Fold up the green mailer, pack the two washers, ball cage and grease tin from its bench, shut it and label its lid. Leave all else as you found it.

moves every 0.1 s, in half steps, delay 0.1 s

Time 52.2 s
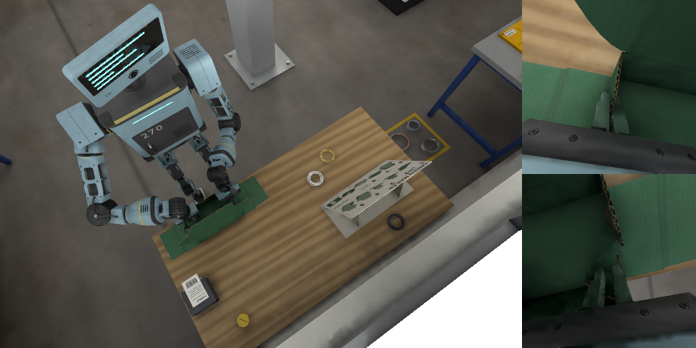C568 R396848333499600500414499449014e320790327 L448852343532577445414499448002e440825449

R499498540
R496500529
R497494505
R497478462
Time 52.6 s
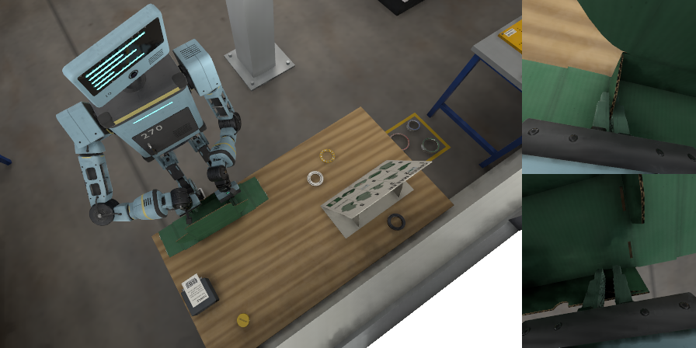C568 R397847340500600499414499449014e321790327 L447852343531577444413499450002e441825450

R497456430
R488438434
R481436456
R488460480
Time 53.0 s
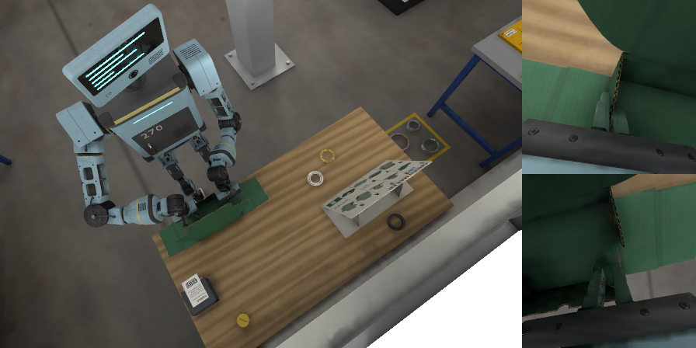C568 R394837328500600500414500449014e317783323 L447852343532577445414499449002e440825449

R497490494
hold
hold
R500500500
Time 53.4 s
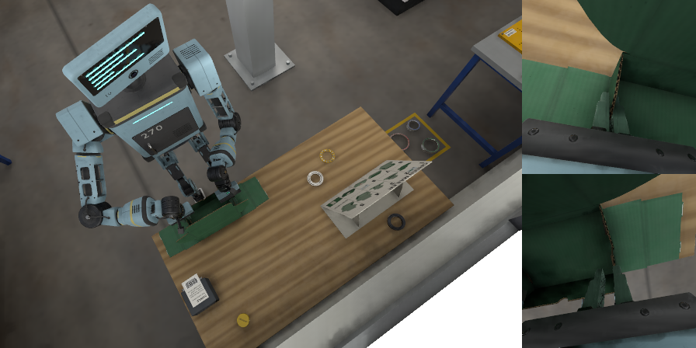C568 R393833327500600500414500449014e316782322 L447852343532577445414499449002e440825449

hold
hold
R468480479495502484540
R437460457493504467540
